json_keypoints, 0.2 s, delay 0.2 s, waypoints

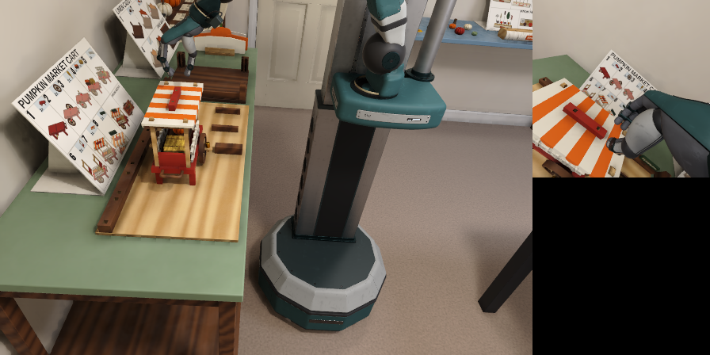R 152 -547 1081, 8 1 -100, 3 -100 0, 26, tips 16 26 124, 21 67 126, 4 67 125. Base. Camera 1079 -333 1501, -77 3 -63, -2 100 8
{"arm": {"points": [142.4, -547.7, 1200.9, 150.8, -523.9, 1081.3, 152.3, -570.1, 1081.2], "thumb": [15.6, 25.9, 123.9], "index": [21.4, 67.2, 125.7], "middle": [4.1, 67.1, 124.8]}, "base": [0.0, 0.0, 0.000]}

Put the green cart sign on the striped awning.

{"arm": {"points": [39.0, -563.4, 1164.8, 39.6, -540.8, 1044.6, 40.2, -587.6, 1044.9], "thumb": [15.6, 24.9, 124.6], "index": [21.4, 66.8, 125.8], "middle": [4.1, 67.0, 124.8]}, "base": [0.9, 0.0, -0.001]}
